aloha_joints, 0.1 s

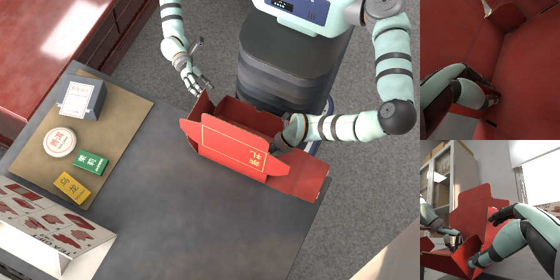R joints -10 50 -26 115 -5 36 66, 340 -161 886, 25 93 -26, 75 -2 66, 72, tips 13 -3 105, 18 82 105, 4 82 105. L joints 91 48 -118 113 14 -44 112, 465 76 815, 18 -4 -98, -73 67 -16, 0, tips 11 -35 104, 18 -43 106, 3 -44 105. Torso joints 245. Base. Camera 1112 246 2420, -37 -19 -91, -45 89 0
[1.593, 0.835, -2.055, 1.975, 0.236, -0.770, 1.963, 0.00, 0.011, -0.035, 0.104, 0.018, -0.043, 0.106, 0.003, -0.044, 0.105, -0.177, 0.866, -0.449, 2.002, -0.094, 0.622, 1.160, 0.90, 0.013, -0.003, 0.105, 0.018, 0.082, 0.105, 0.004, 0.082, 0.105, 0.245, 0.000, 0.000, 0.000]

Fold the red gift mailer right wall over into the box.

[1.576, 0.830, -2.054, 1.957, 0.218, -0.753, 1.963, 0.00, 0.020, -0.073, 0.078, 0.015, -0.015, 0.088, 0.004, -0.029, 0.096, -0.095, 0.850, -0.525, 2.017, -0.140, 0.587, 1.146, 0.90, 0.013, -0.003, 0.105, 0.018, 0.081, 0.105, 0.004, 0.082, 0.105, 0.245, 0.000, 0.000, 0.000]
